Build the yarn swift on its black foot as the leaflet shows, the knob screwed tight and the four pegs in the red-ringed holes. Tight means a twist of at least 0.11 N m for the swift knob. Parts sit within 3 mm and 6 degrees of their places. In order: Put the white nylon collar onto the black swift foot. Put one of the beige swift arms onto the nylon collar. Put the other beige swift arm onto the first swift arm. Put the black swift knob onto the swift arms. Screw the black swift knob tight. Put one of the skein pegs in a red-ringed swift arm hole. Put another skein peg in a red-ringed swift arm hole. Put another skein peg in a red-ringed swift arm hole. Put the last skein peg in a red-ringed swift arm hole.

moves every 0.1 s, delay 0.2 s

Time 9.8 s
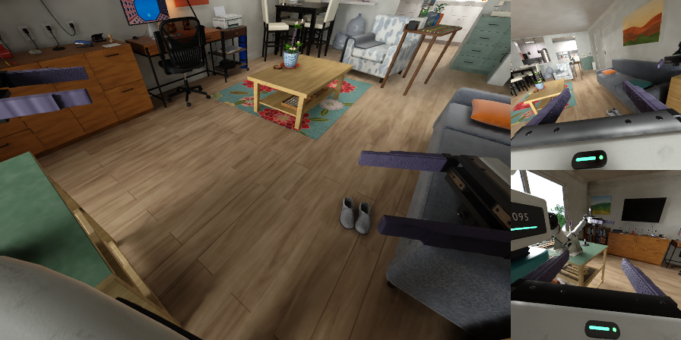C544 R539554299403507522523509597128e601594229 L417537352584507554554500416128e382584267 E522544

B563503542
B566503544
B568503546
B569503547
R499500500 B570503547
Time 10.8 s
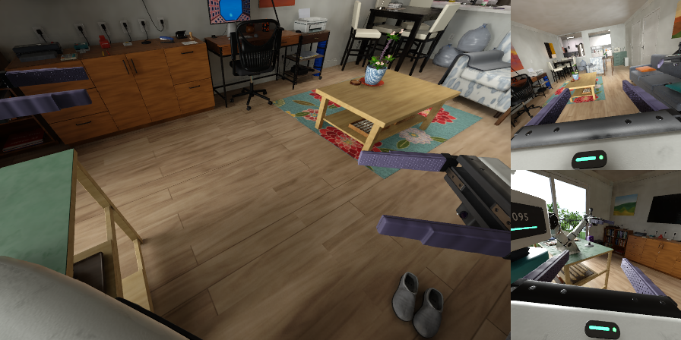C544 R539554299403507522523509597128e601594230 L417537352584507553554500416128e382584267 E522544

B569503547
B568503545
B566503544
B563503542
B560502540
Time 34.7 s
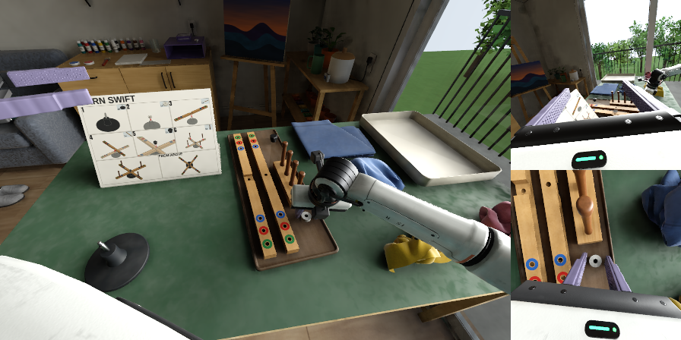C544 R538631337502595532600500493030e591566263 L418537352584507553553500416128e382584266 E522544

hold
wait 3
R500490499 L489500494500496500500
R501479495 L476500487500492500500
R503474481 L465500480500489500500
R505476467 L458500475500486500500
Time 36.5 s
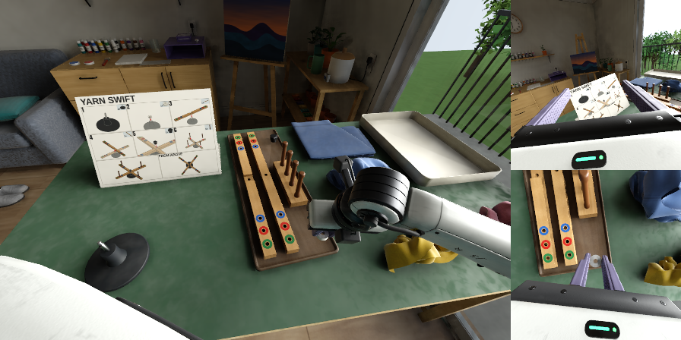C544 R541616315502595532600500492028e604562255 L367537315538507592593500462128e387592240 E522544

L465500458500485500500e508494461
L467500457500485500500e510494461
L470500458500486500500
L474500463500487500500e510495474
L481500472500490500500e511494475
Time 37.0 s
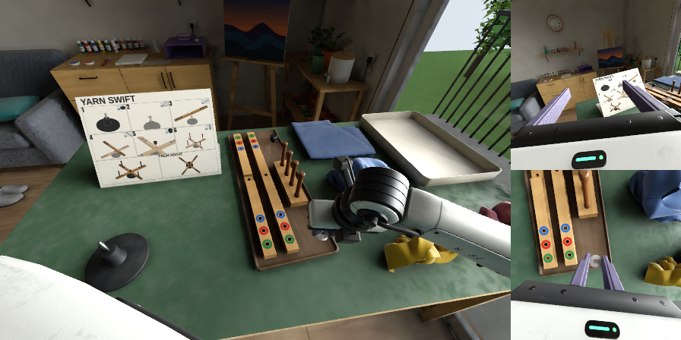C544 R541616315502595532600500492028e604562255 L348537292510507599600500490128e391589220 E522544

L487500479500493500500e508496482
L493500489
hold
hold
hold
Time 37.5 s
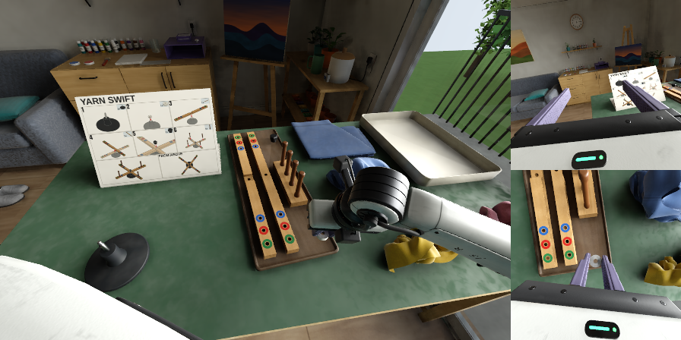C544 R541616315502595532600500492028e604562255 L340537280496507600600500504128e394587213 E522544

hold
B499500508
B497500521
R499500500 L499500499 B495500536
L499500498 B493500549
R499500500 L499500498500499500500 B492500559
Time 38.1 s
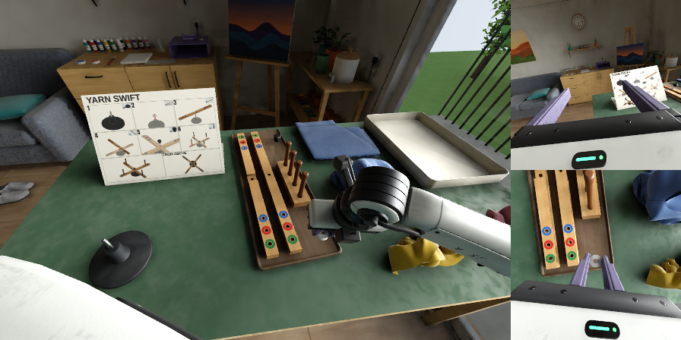C544 R541616315502595532600500492028e603562256 L340537280496507600600500504128e393587210 E522544

B491499566
B490499570
B490499570
B491500566
B492500559
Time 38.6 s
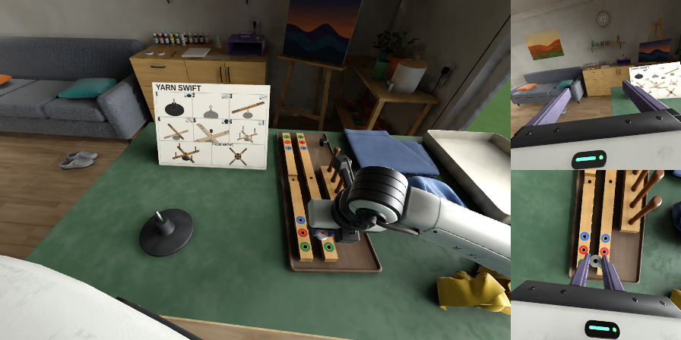C544 R541616315502595532600500492028e602562258 L340537279495507600600500505128e394587209 E522544

B494499550
B495499538
L501500501 B497500524
R501500500 B499500511
L501500502 B499500509
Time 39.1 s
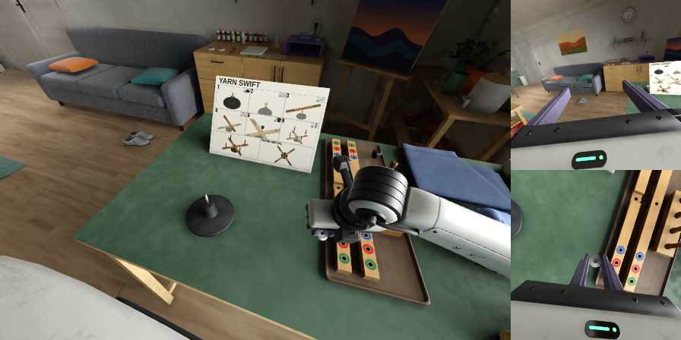C544 R541616315503595532600500492028e603562256 L340537279495507600600500505128e394587212 E522544

B499500521
L499500499 B498500537
B497500551
R499500500 B496500560
L500500499 B496500566
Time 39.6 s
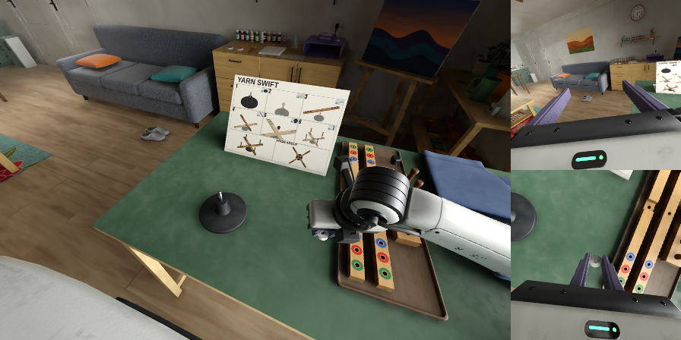C544 R541616315502595532600500492028e602562257 L340537280495507600600500505128e394587210 E522544

B497500569
B497500567
L500500500 B497500561
B497500552
B497500540
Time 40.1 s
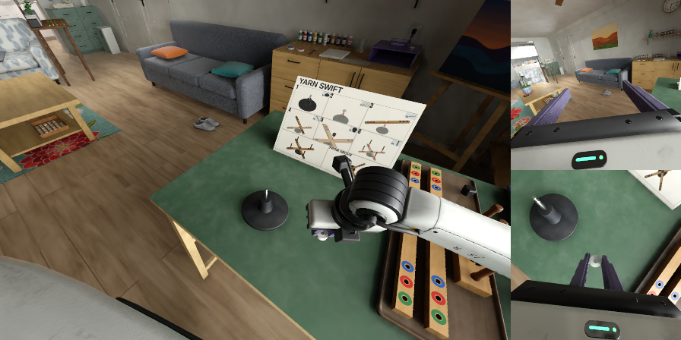C544 R541616315503595532600500492028e602562257 L340537279495507600600500505128e394587210 E522544

L501500501 B498500525
L501500502 B500500511
R501500500 B501500509
B501500520
B501500537
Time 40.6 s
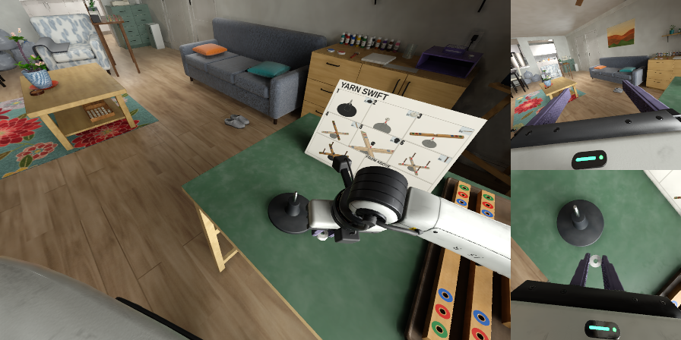C544 R541616315503595533600500492028e603562256 L340537280495507600600500505128e394587212 E522544

L499500498 B501500551
R499500500 B501500560
R499500500 B502500566
B502500568
R500500501 L500500500 B502500566
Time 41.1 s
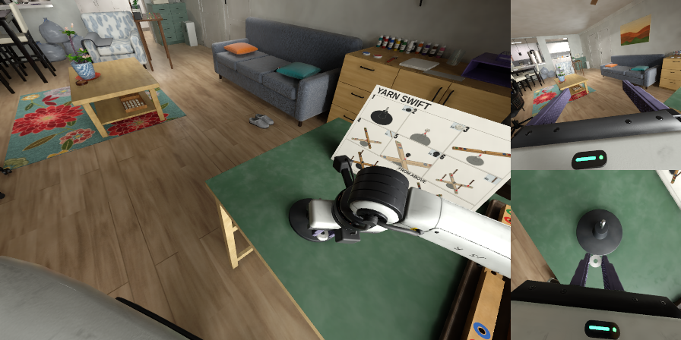C544 R541616315502595532600500492028e602562258 L340537280495507600600500505128e394587210 E522544

B502500561
B502500552
L500500501 B501500539
B500500524
R501500499 L500500501 B500500510
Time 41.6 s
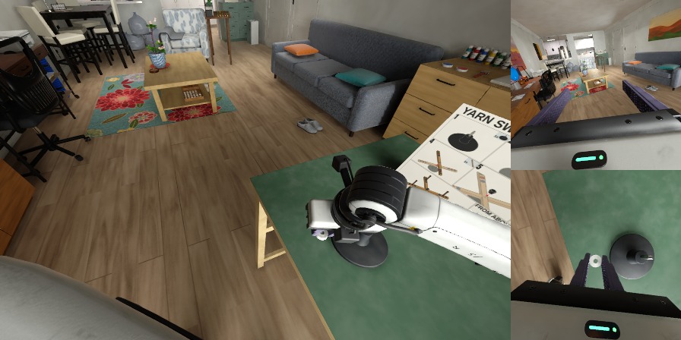C544 R541616315503595532600500492028e603562257 L340537279495507600600500505128e394587211 E522544

L501500502
hold
hold
hold
L500500500 E498500
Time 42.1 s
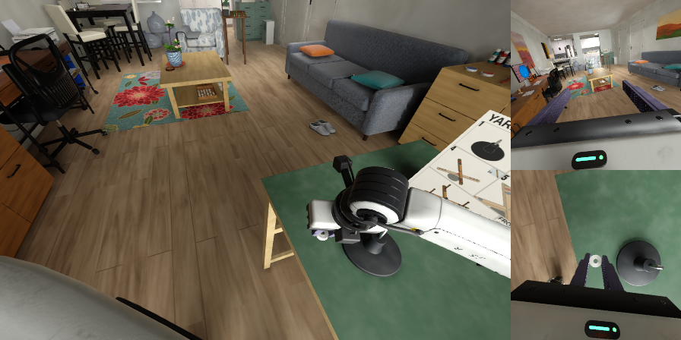C544 R541616315502595532600500492028e604562255 L340537280495507600600500505128e394587212 E522544

E485500
E461500
E429500
E399500
E374500
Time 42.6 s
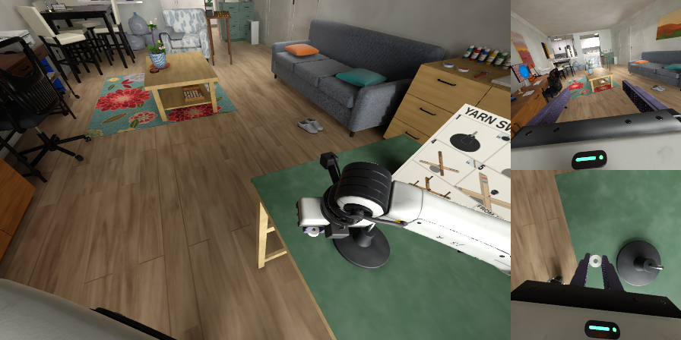C544 R529616320498595532600500507028e599562270 L334537257481507598598500519128e398587198 E514544

E357500
E350500
E353500
E366500
E388500
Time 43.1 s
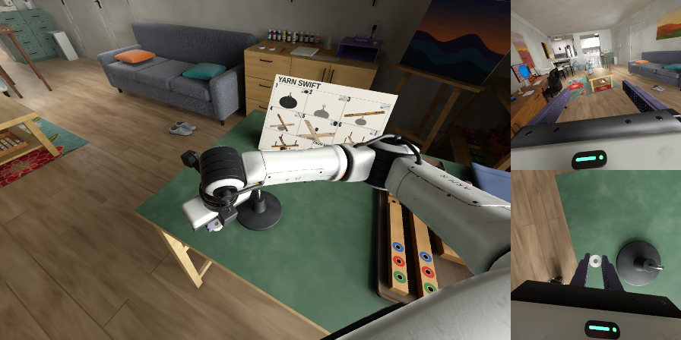C544 R458616316476595522568500574028e544562328 L361537137419507558558500581128e448587137 E470544

E418500
E452500
hold
hold
hold
